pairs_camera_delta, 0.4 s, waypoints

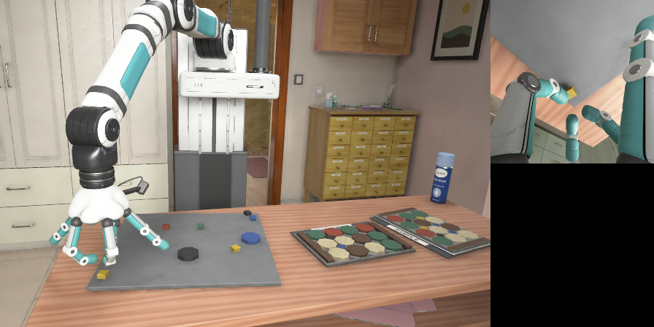R -272 181 692, -3 96 26, -1 26 -96, 27, tips 0 -22 133, 109 -35 133, 13 17 133, -13 18 133, -113 -37 129. Base. Camera 412, 4 -97 -26

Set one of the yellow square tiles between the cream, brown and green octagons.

position x=-5 y=+1 z=-2 rotation rx=-0.2 ry=+1.1 rz=+0.6 grip=-1 thumb thumb_x=+0 thumb_y=+0 thumb_z=+0 index index_x=+4 index_y=-1 index_z=-4 middle middle_x=+0 middle_y=+0 middle_z=+0 ring ring_x=+0 ring_y=-1 ring_z=+0 little little_x=+0 little_y=+0 little_z=+0 | base forward=+0 left=+0 turn_left=+0.0
